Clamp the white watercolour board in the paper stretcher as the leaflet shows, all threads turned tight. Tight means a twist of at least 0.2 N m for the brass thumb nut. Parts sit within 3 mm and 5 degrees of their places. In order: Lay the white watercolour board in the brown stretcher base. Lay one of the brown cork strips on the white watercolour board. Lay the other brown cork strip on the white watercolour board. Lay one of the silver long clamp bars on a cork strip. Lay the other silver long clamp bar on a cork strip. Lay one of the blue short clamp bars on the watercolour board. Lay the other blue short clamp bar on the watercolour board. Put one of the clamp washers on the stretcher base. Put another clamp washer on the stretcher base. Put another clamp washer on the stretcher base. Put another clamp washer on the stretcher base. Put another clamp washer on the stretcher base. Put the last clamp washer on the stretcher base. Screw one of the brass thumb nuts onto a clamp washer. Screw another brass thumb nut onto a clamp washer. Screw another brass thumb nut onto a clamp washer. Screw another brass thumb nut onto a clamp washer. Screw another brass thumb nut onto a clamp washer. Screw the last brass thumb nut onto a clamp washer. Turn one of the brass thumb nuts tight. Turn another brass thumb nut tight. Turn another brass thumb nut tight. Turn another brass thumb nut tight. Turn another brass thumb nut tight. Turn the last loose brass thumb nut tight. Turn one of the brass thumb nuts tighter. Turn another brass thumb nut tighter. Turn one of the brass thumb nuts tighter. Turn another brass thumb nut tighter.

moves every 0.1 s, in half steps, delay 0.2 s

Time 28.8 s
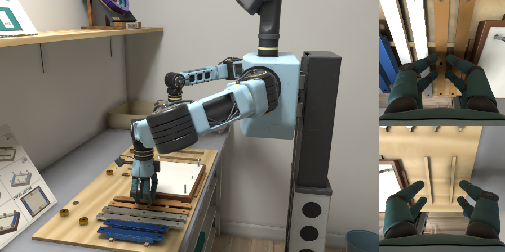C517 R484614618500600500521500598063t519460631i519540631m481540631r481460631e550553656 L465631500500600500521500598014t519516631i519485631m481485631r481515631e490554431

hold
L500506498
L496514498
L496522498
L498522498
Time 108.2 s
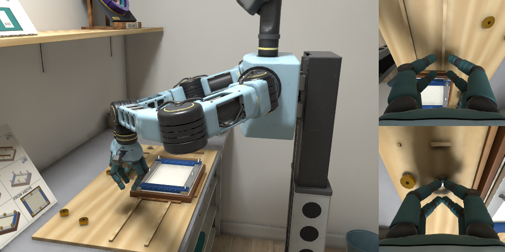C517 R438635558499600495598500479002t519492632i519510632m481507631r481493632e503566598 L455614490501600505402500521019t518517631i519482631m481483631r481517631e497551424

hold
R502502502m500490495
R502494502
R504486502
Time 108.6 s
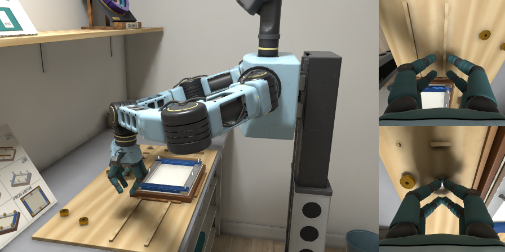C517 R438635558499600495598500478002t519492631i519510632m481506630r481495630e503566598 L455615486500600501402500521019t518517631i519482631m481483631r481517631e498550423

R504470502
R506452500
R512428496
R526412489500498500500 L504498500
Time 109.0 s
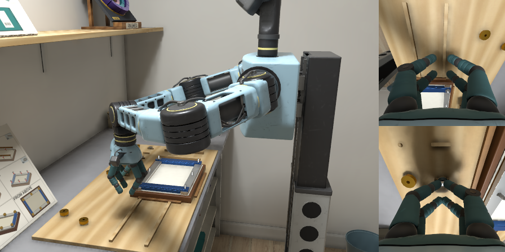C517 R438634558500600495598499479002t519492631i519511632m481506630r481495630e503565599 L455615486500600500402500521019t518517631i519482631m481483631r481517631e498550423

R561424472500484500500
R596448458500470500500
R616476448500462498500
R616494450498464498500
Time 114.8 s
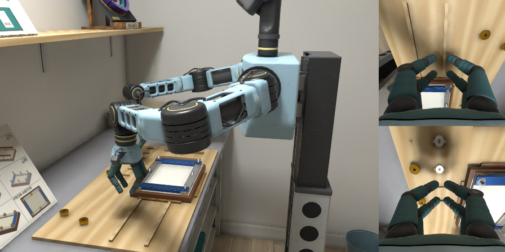C517 R445622586499600494598500480009t519487630i519512630m481512630r481488630e512561626 L455614486500600500402500521019t518517631i519482631m481483631r481517631e498550423

R502526500
R502510500
hold
hold
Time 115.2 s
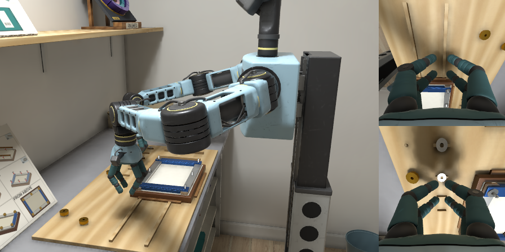C517 R444630587499600495598500480010t519487631i519513631m481513631r481487631e512564625 L455614486500600500402500521019t518517631i519482631m481483631r481517631e498550423

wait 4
R502506500500502500500
R502514500
R504522500
R504522502
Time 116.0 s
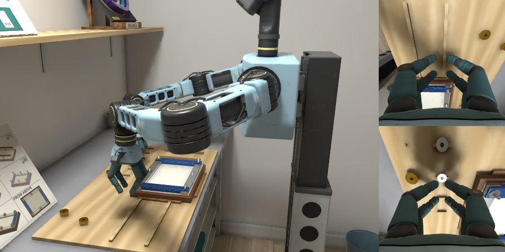C517 R444631587499600495598500479010t519487631i519513631m481513631r481487631e512565625 L455614486500600500402500521019t518517631i519482631m481483631r481517631e498550423

R502518502
R502512502t500505500i500495500m500495500r500506500
hold
R502504500t500505500i500495500m500495500r500506500
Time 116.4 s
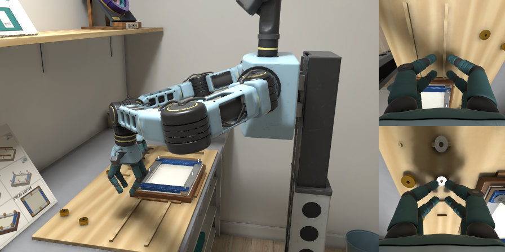C517 R444635587499600495598500479010t519487631i519513631m481513631r481487631e512566624 L455614486500600500402500521019t518517631i519482631m481483631r481517631e498550423

Rt500505500i500495500m500495500r500506500
Rt500501500i500499500m500497500r500502500
Rt500504498i500494497m500495498r500505497
Rt500507496i500489495m500491495r500509495
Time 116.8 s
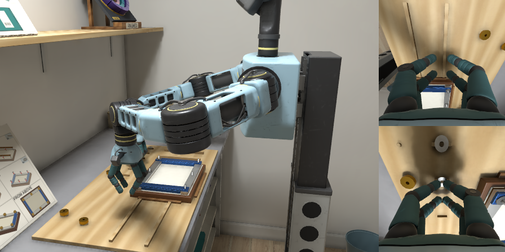C517 R444635587499600495598500479002t519491632i519510632m481508631r481493631e512566623 L455614486500600500402500521019t518517631i519482631m481483631r481517631e498550423

Rt500509495i500486493m500488493r500512493
Rt500509496m500489494
hold
R504500502
R504494502
R504482502
R502464500
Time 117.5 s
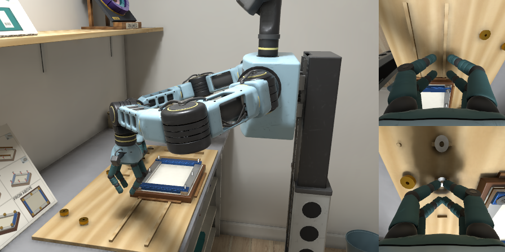C517 R444636587499600495598500479002t519491631i519510631m481506630r481495630e512566623 L455614486500600500402500521019t518517631i519482631m481483631r481517631e498550423

R506444498
R520420493500502500500
R545408486500506500500
R583426473500510500500
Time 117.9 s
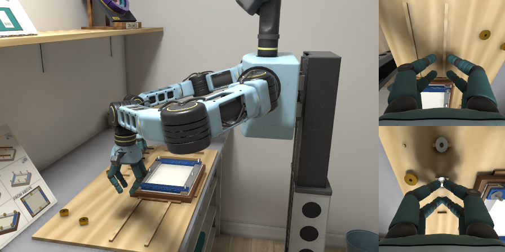C517 R444631587499600495598500479002t519491631i519510631m481506630r481495630e512564625 L455614486500600500402500521019t518517631i519482631m481483631r481517631e498550423

R622458461500516498500
R644484452498518498500
R652494448498518498500
R654500448498518498500
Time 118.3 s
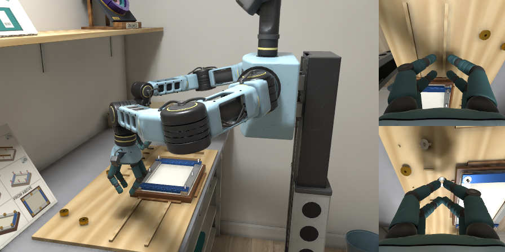C517 R456618583498600495596501474002t519491631i519510631m481506630r481495630e517561633 L455615486500600501402500521019t518517631i519482631m481483631r481517631e498550423

R654500448500518496500
R650502450500518496500
R640504451500518496500
R612514462498514498500
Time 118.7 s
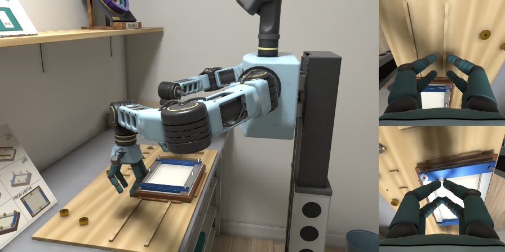C517 R482617574497600495593501463002t519491631i519510631m481506630r481495630e526563641 L455614486500600500402500521019t518517631i519482631m481483631r481517631e498550423

R577526473498510498500
R543528486
R518522495
Re500498500
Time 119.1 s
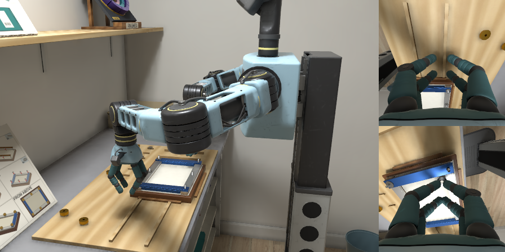C517 R502619567497600496589501455002t519491631i519510631m481506630r481495630e529567642 L455614486500600500402500521019t518517631i519482631m481483631r481517631e498550423

R504504500
hold
hold
hold
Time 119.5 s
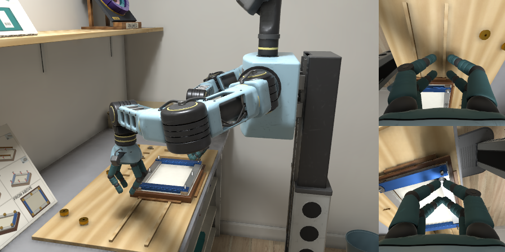C517 R504622566497600495589500454002t519491631i519510631m481506630r481495630e529567641 L455614486500600500402500521019t518517631i519482631m481483631r481517631e498550423

hold
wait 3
R504498508
R507498514
R507500516
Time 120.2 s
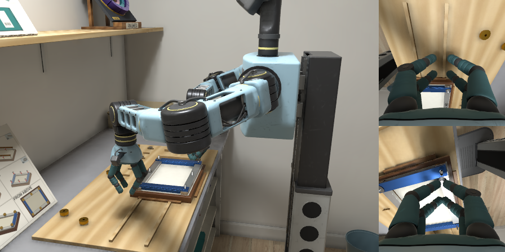C517 R504622566498600495589500454002t519491631i519510631m481506630r481495630e529567641 L455614486500600500402500521019t518517631i519482631m481483631r481517631e498550423

R508502512
R506504508
R504506504
R502510502
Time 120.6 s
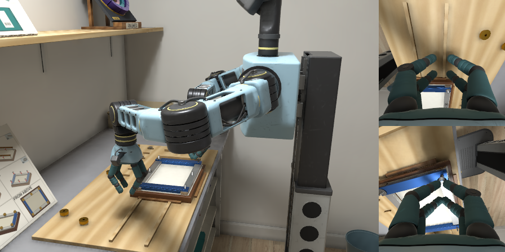C517 R505622569497600495589500454002t519491631i519510631m481506630r481495630e531567643 L455614486500600500402500521019t518517631i519482631m481483631r481517631e498550423

R502514502
R502518502
R502520500t500509496m500490495
R502516500t500505498i500491496m500495497r500505497
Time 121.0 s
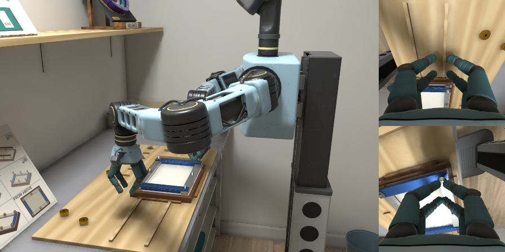C517 R505624569498600495589500454002t519491631i519510631m481506630r481495630e532567644 L455614486500600500402500521019t518517631i519482631m481483631r481517631e498550423

Rt500497500i500500499m500504500r500495500
Rt500492500i500507500m500510501r500489501
Rt500491500i500508500m500510501r500489501
Ri500508500
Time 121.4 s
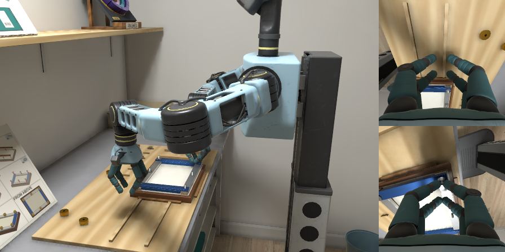C517 R506627569498600495589500454004t519490631i519510631m481508630r481493630e532568643 L455614486500600500402500521019t518517631i519482631m481483631r481517631e498550423

Rt500498500i500503500
hold
hold
hold
hold
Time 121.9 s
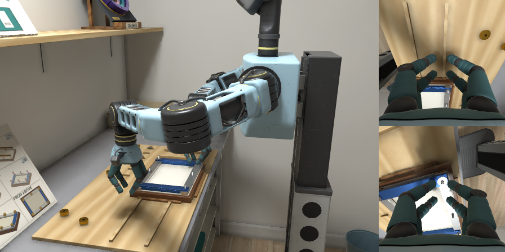C517 R505627569497600495589500454018t519483631i519518631m481517631r481483631e533568643 L455614486500600500402500521019t518517631i519482631m481483631r481517631e498550423

hold
R502484500
R498466504t500504500i500496500m500496500r500504500
R473450517500496500500t500503499i500495499m500495499r500505499
R443448534500492500500t500503500i500496500m500497500r500503500
R408462552500488500500t500502499i500496499m500496499r500504499
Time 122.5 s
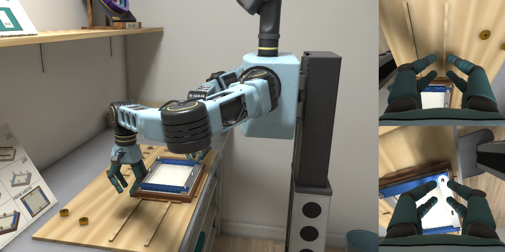C517 R505623569497600495589500454015t519485631i519516631m481516631r481484631e532567644 L455614486500600500402500521019t518517631i519482631m481483631r481517631e498550423

R383480568500484500500t500499500i500501500m500501500r500499500
R371494575500482500500t500502500i500496499m500495499r500505499
R365498579500482502500t500498501i500501501m500501501r500499501
R365498579502482502500t500502500i500496499m500496499r500504499
